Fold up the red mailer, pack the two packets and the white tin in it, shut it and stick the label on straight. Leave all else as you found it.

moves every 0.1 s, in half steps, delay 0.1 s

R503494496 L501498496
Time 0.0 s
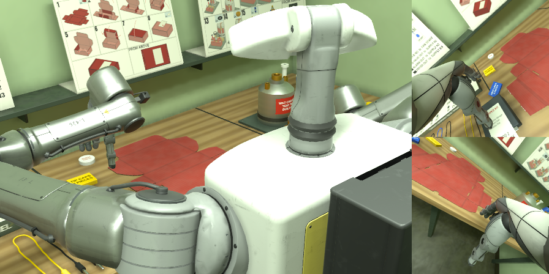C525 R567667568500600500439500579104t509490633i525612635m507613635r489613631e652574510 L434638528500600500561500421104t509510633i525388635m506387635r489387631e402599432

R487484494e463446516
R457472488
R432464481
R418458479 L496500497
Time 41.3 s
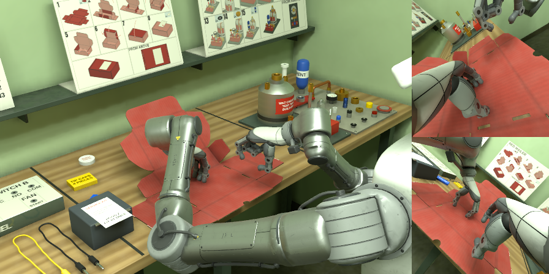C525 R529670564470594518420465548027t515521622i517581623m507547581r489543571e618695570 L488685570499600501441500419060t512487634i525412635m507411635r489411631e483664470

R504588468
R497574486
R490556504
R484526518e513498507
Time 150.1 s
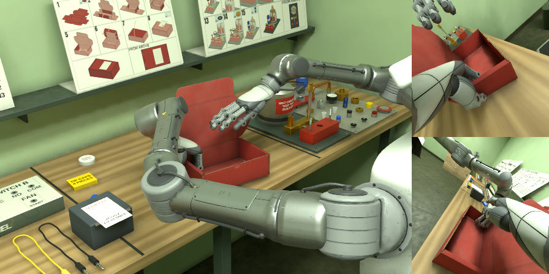C525 R526655589480597487417476450039t530602604i528651608m505663613r482653608e643625606 L484684576497600498418496443003t517460633i528441633m507440634r488439631e480637480

Rt496471494i490425529m500403504r504421513 Lt502467484i497520491r500502500
Rt494454480i496416514m502403461r507400473 Lt502467484i498521490
Rt495456479i501438500m503444445r506430448 Lt502467483
Rt496462474i503459497r503476452 Lt502466483i495519491r500503499
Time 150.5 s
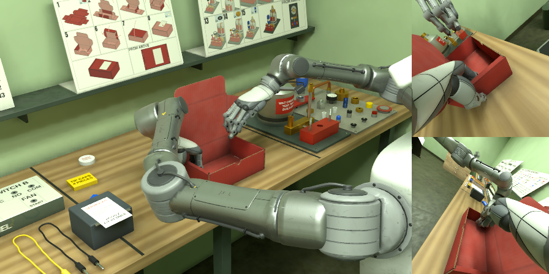C525 R526655589480597487417476450000t526586614i515596638m505562617r486567619e643625606 L484684576497600498418496443003t517459633i526439634m506440634r489441631e480637480

Rt497466471i504464496 Lt502466483i494517492r500505498
Rt497466470i504469495 Lt502466483i496518491
R497500491500500503500t499471464m500500499 Lt502467483i499521490r500502499
R476506467491500517500t501490476 Lt502467483
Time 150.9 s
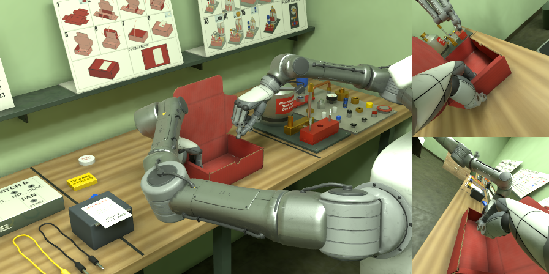C525 R526655589480597487417476450000t522559613i516566637m507547581r489543572e643625606 L484684576497600498418496443003t517459633i522439634m506441633r489443630e480637480

R452514440481500530500t500495496 Lt502467483i498520490
R440520430480500531500t500498498 Lt502467483
R433520429483500528500e460558491 Lt501466483i496519491
R427520432490502518500 Lt502466483i495517492
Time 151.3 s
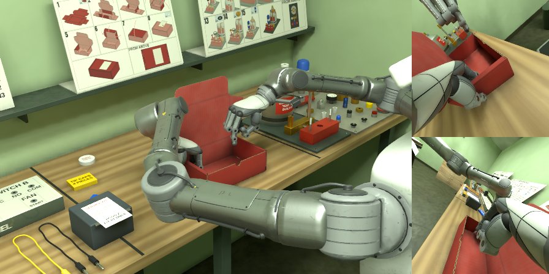C525 R517657579464591478423458453000t522547589i518556634m507547580r489543572e640634606 L484684576497600498418496443003t517460633i527440634m507440634r489441631e480637480

R426518436t500500499 Lt502466483
R431518441t500501499 Lt501466483i496519491
R444520451501500501500 Lt502466483i495518491
R465524470 Lt501467483i498519491
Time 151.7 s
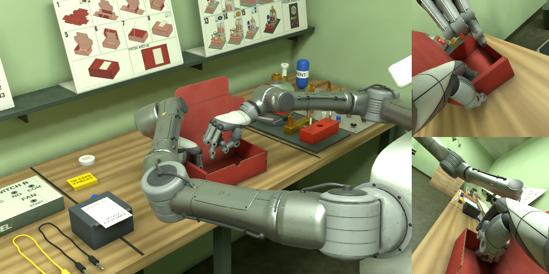C525 R501662566458587474426450455000t522547587i518556634m507547580r489543572e627640603 L484684576497600498418496443003t517459633i524439634m507440634r489441631e480637480

R486528489 Lt501467483i502521490
R501524496 L503498497t501467483r500501500
R506514500 L503500497t501467484i498519491r500503499
R506510500 L501502499t501467484i501521490
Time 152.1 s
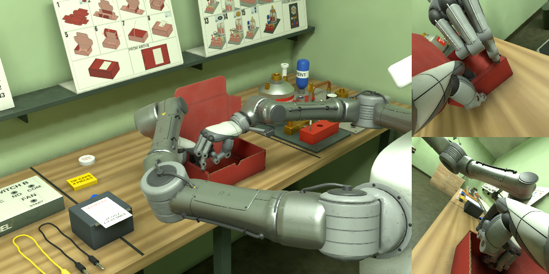C525 R497667562457587474426450455000t522547587i518556634m507547580r489543572e622644602 L484684576497600498418496443003t517459633i520439633m506441633r489442630e480637480

R504510501 Lt501467484
R504510501 L503500497t500467483i499521490
R504510501i500497499 L501502496t500466483i495517492
R504512501 L500504497t500466483i496518491
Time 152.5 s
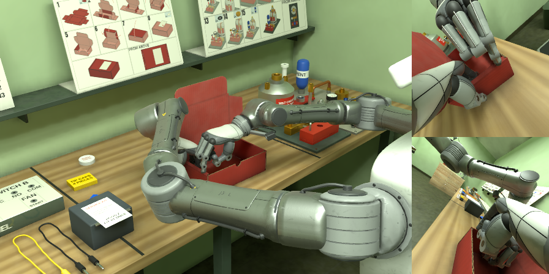C525 R497670563457586474426450455000t522547587i518559635m507547580r489543572e623645602 L484684576497600498418496443003t517459633i525440634m507441633r488442631e480637480

R506516503i501494498 Lt500467483i499520490
R506520503 Lt500467483
R504522504i501491497 Lt500467483i502521490
R503522503i502488496 Lt500467484
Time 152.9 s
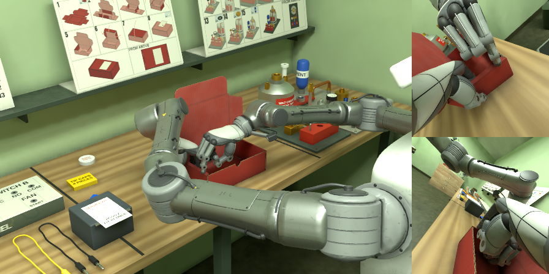C525 R498670563456586474427449455000t522547587i517563635m507547580r489543572e624646601 L484685576497600498418496444003t517459633i518440633m506441633r488442631e480638481

Ri502485495 Lt500467484i502521490
Ri503482494 Lt499467484i501520490
Ri503480493 Lt499467484i500520491
Lt499467483i496517492
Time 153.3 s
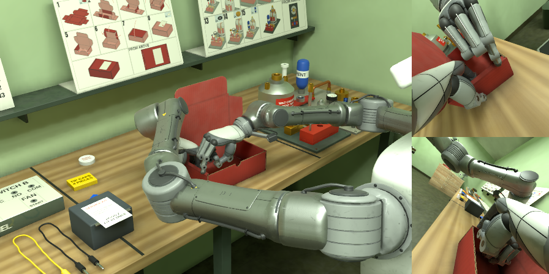C525 R498670563456586474427448455000t522547587i517563635m507547580r489543572e624646601 L484685576497600498418496443003t517459633i525440634m507441633r488442631e480637481

Lt499466483
R503520503i503481493 Lt499467484i499519491
R501512504 Lt499467484
R500502503501500493500e493486501 Lt499467484i500520490
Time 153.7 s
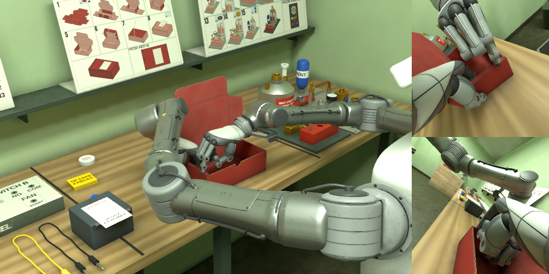C525 R498670563456586474427448455000t522547587i517562635m507547580r489543572e624646601 L484685576497600498418496443003t517459633i522439634m506440633r488442631e480638481

R499494501 Lt498467484i501521490
R497490497i502488495 Lt498468484i502522489r500503499
R499490499500502497500i502488496 Lt498468484r500502499
Ri501493498 Lt498468484i498520491
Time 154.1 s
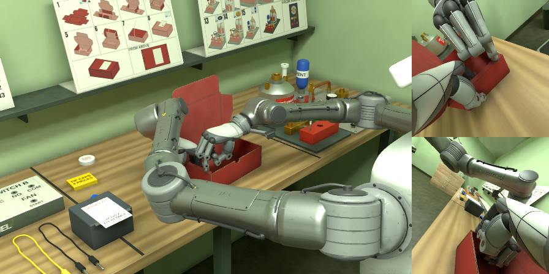C525 R497669563458587474426451455000t522547587i519549631m507547580r489543572e623644602 L484685576497600498418496443003t517459633i523439634m506441633r488444630e480637481

Ri501495498 Lt498468484
Ri501493498 Lt497468484i500522490
R501500499 Lt497468484i502523489
Ri501493496 Lt497468484
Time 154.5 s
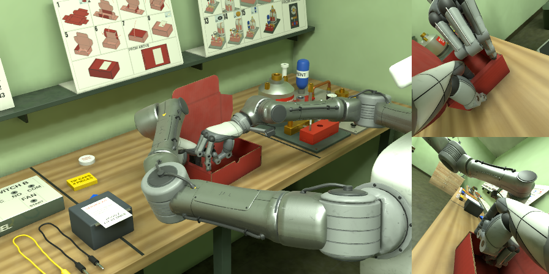C525 R497668563458587474425451456000t522547587i520543631m507547580r489543572e622643602 L484685576497600498418496443003t517459633i519439634m506441633r488444630e480637480

Rt500501500i501493496 Lt497468484i499521490
Ri501494497 Lt497468484i498519491r500501500
Ri501495498 Lt497468484i496518492
R503508500 Lt497467484i494516493m499508496
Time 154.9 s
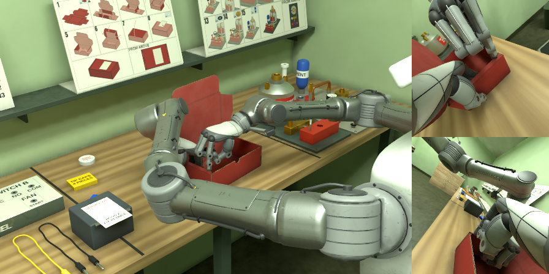C525 R497668563459587474425451456000t522547587i520542630m507547580r489543572e622643602 L484685576497600498418497443003t517459633i528438634m506442633r488444630e480638480

R503512500i501497498 L501504496t497468484i495518492
R503516500500498500500i500499499 Lt497468484i497520490
R501522499i500496498 Lt496468485i498521490
R503526497500500500500i499499500 Lt496468485
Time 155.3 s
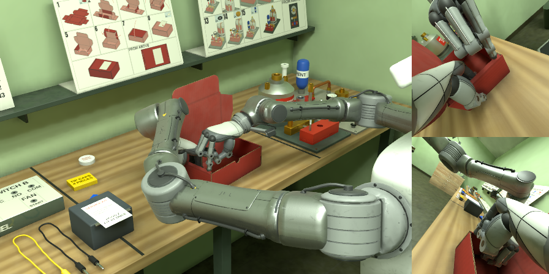C525 R498668563458587474425451455000t522547587i521543631m507547580r489543572e623643602 L484685576497600498418496443003t517459633i525438634m506441633r488444630e480638480

R503530500i500497499 Lt497468484i493515494r501500500
R501534501i500497498 Lt497466484i491513495m500506497
R500538500i501496498 Lt497467484i493517493r500501500
R499540499 Lt497467484i495523489m500510495r500504499
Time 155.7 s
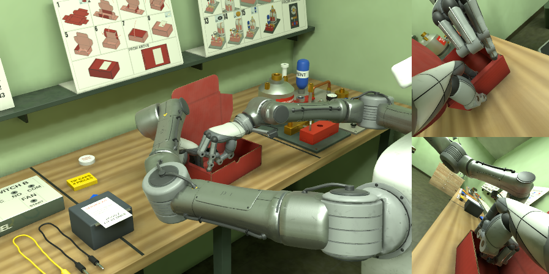C525 R499668563457586474426450455000t522547587i519547633m507547580r489543572e624644602 L484685576497600498418496442004t517459633i526437635m505441633r489444630e480638480

R499544499500500497500i500496498 Lt497468484
Ri500498499 Lt497467484r500504498
Ri500496498 L499504499t497467484i496523489
R496544499 Lt497467484
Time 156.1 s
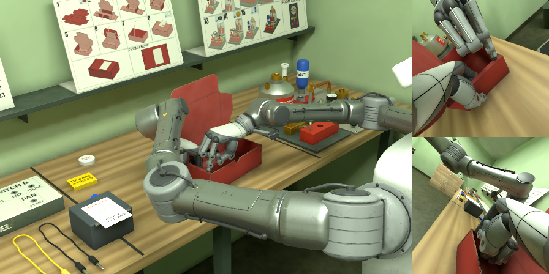C525 R499669564456586474427449455000t523548587i519551634m507547580r489543572e625645602 L484685576497600498418496443004t517459633i525438634m505441633r489445630e480638481

Ri501493497 Lt497467484
Ri501493497 Lt497466484i495522490m500509496r500503499
Ri501490496 Lt497466484
R494542500 Lt497465484i494519492
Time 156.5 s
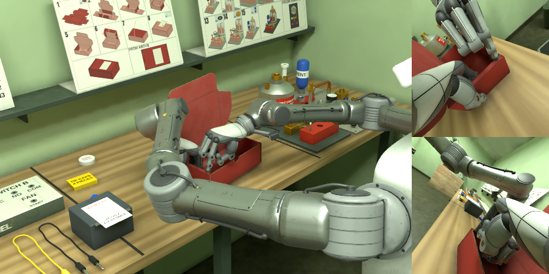C525 R499669563455586474427448455000t523548587i518553635m507547580r489543572e625645602 L484685576497600498418497443004t517460634i528438634m505442633r489445630e480638481

R492532500501500493500i502489496 Lt498464483i492517493r500501500
R487524498 Lt498464482i493519491m500507496
R487514496501500493500i502489495 Lt497465483i495522489m500509495
R490508496501500493500i501494497 Lt497466483r500501499
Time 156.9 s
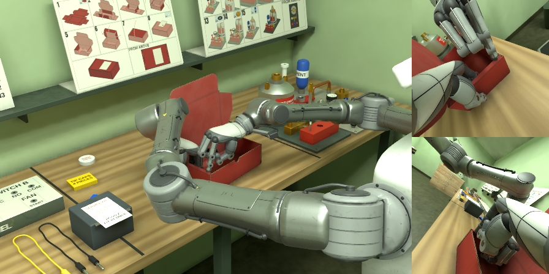C525 R498669563456586474427449455000t523548587i519547633m507547580r489543572e624645602 L484685576497600498418496443004t517460634i527438635m505442634r489445631e480638481

R492508494i501495498 Lt497466484i495523489
Lt497467484i499525488r500503499
R500510497500500497500i500497499 Lt497467484i500525487r500504499
Ri499501500 Lt497467484i498524488
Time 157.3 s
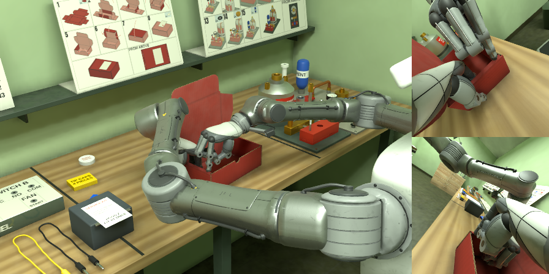C525 R497668563459587474425451455000t522547587i520543631m507547580r489543572e622643602 L484685576497600498418496443003t517459634i522438634m505441634r489444630e480638481

Ri499502500 Lt497467484i497523489r500501499
Lt497466484
Ri499503501 Lt496467484
Lt496467484i498525488r500504499
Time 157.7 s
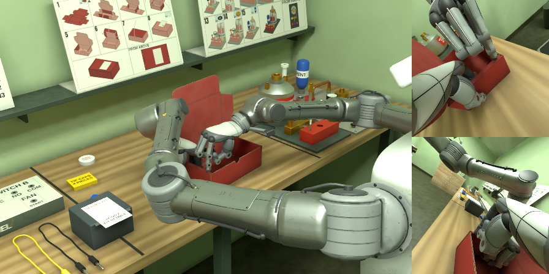C525 R497668563459588474425452455000t522548587i520544631m507547580r489543572e622643602 L484685576497600498418496443003t517459634i522438634m506441634r488444630e480638480

Lt496467484r500503499
R501514499500502500500i499501501 Lt496467484i498524488
R503520500i499501500 Lt496467484i496523489r500501499
R503524500500500500500 Lt496467484r500502499
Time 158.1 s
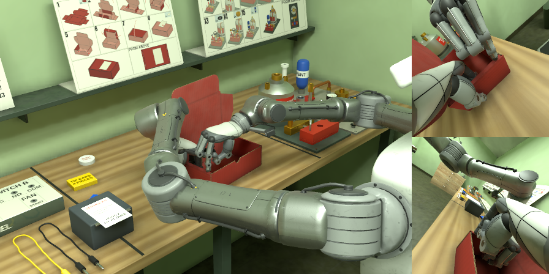C525 R497668563459588475425452455000t523548587i520545632m507547580r489543572e622643602 L484685576497600498418496443003t517459634i525439634m506442634r488445630e480638481

R503530500500500500500 L500506497t496467484r501503499
R503536500500500500500i499500500 Lt496467484i495522489
R503540500i499500500 Lt496467484i495522489
R501544501i501493498 Lt496466484i494521490r500502499
